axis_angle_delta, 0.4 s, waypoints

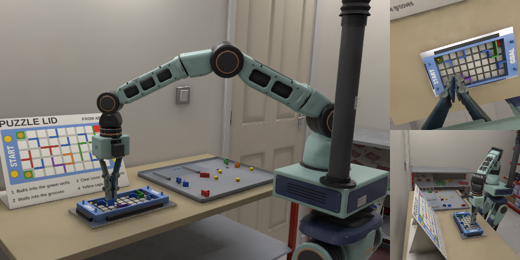R 448 495 68, 1 0 -100, -1 -100 0, 3. Base. Camera -516 1041 459, 73 -67 -17, -67 -74 3

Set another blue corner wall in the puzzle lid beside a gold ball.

position: -0.2 0.0 -1.0; gripper: 0.0
base: 0.0 0.0 0.0
